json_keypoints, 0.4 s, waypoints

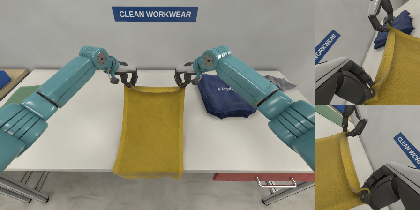R 661 -109 1023, 14 -1 -99, 76 64 10, 1, tips 15 41 122, 21 57 124, 5 57 123. L 664 122 1024, 14 -1 -99, -75 66 -11, 2, tips 15 -39 123, 22 -56 125, 4 -57 125. Base. Head 0 46. Camera 123 0 1446, 70 0 -72, 0 -100 0
{"right": {"points": [644.6, -108.2, 1142.3, 653.3, -115.5, 1022.4, 669.1, -102.2, 1024.5], "thumb": [15.3, 41.2, 122.2], "index": [20.9, 56.9, 123.9], "middle": [4.8, 56.9, 123.3]}, "left": {"points": [647.5, 122.7, 1143.0, 655.7, 129.1, 1022.9, 672.2, 114.6, 1025.3], "thumb": [14.9, -39.3, 122.9], "index": [21.7, -55.8, 124.9], "middle": [3.7, -56.9, 124.6]}, "base": [0.0, 0.0, 0.000], "head": [0.001, 0.800]}

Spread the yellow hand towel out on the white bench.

{"right": {"points": [644.7, -108.8, 1141.6, 654.1, -115.9, 1021.7, 669.3, -103.1, 1023.9], "thumb": [16.3, 49.8, 118.8], "index": [20.5, 49.8, 121.3], "middle": [3.9, 56.5, 123.6]}, "left": {"points": [649.2, 122.6, 1142.8, 657.3, 128.2, 1022.8, 672.1, 115.0, 1024.8], "thumb": [16.9, -51.0, 118.7], "index": [20.7, -46.5, 121.1], "middle": [4.1, -53.9, 123.4]}, "base": [0.0, -0.3, 0.000], "head": [0.001, 0.805]}
